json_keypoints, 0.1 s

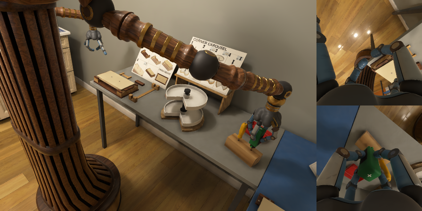R 477 -940 176, 1 0 -100, 35 94 0, 37, tips 0 -29 179, 29 1 179, -1 28 179, -28 0 179. L 668 491 188, 0 0 -100, 99 -11 0, 20, tips 0 20 163, 146 0 157, 0 -19 163, -146 0 157. Base. Camera -483 -883 866, 71 41 -58, 56 -83 9
{"right": {"points": [475.3, -940.0, 296.1, 466.4, -967.2, 176.0, 486.7, -913.6, 176.1], "thumb": [0.0, -29.1, 178.6], "index": [28.6, 1.2, 179.1], "middle": [-0.9, 27.9, 179.0], "ring": [-28.3, 0.0, 178.5]}, "left": {"points": [668.4, 490.7, 308.4, 688.2, 488.4, 188.4, 648.8, 492.7, 188.4], "thumb": [0.0, 19.8, 163.2], "index": [146.2, -0.1, 157.4], "middle": [-0.1, -19.4, 163.1], "ring": [-146.2, 0.2, 157.4]}, "base": [0.0, 0.0, 0.000]}

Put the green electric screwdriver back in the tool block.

{"right": {"points": [475.5, -940.5, 294.6, 466.2, -968.1, 174.5, 487.2, -912.8, 174.7], "thumb": [0.0, -30.1, 178.6], "index": [29.6, 1.2, 179.1], "middle": [-0.9, 29.9, 179.0], "ring": [-30.3, 0.0, 178.5]}, "left": {"points": [668.5, 490.9, 308.5, 688.2, 488.5, 188.5, 648.7, 492.8, 188.5], "thumb": [0.0, 19.9, 163.1], "index": [145.8, -0.2, 157.8], "middle": [-0.1, -19.5, 163.1], "ring": [-145.4, 0.2, 157.4]}, "base": [0.0, -0.1, 0.000]}
